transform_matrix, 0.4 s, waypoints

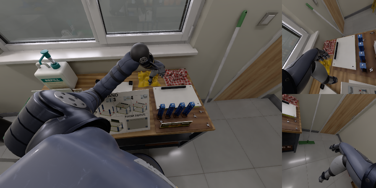R 349 -485 317, 0 0 -100, 100 0 0, 96, tips 15 -12 123, 21 106 124, 4 106 125, -13 107 122, -28 104 102. L 492 228 313, 0 0 -100, -98 22 0, 76, tips 15 -1 124, 21 -92 125, 4 -93 125, -12 -93 122, -28 -96 106. Base. Head 37 54. Camera 109 44 740, 47 35 -81, 60 -80 0
right matrix: 0.000 1.000 0.000 0.349 1.000 0.000 0.000 -0.485 0.000 0.000 -1.000 0.317; gripper: 0.096; thumb: 0.015 -0.012 0.123; index: 0.021 0.106 0.124; middle: 0.004 0.106 0.125; ring: -0.013 0.107 0.122; little: -0.028 0.104 0.102
left matrix: -0.218 -0.976 0.003 0.492 -0.976 0.218 0.003 0.228 -0.004 -0.002 -1.000 0.313; gripper: 0.076; thumb: 0.015 -0.001 0.124; index: 0.021 -0.092 0.125; middle: 0.004 -0.093 0.125; ring: -0.012 -0.093 0.122; little: -0.028 -0.096 0.106
base: 0.000 0.000 0.000
head: 0.647 0.941

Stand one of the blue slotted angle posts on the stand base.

left matrix: -0.604 -0.797 -0.001 0.457 -0.797 0.604 -0.001 0.155 0.001 0.000 -1.000 0.259; gripper: 0.043; thumb: 0.015 -0.018 0.124; index: 0.021 -0.078 0.126; middle: 0.004 -0.079 0.125; ring: -0.012 -0.077 0.122; little: -0.027 -0.080 0.109
head: 0.646 0.941
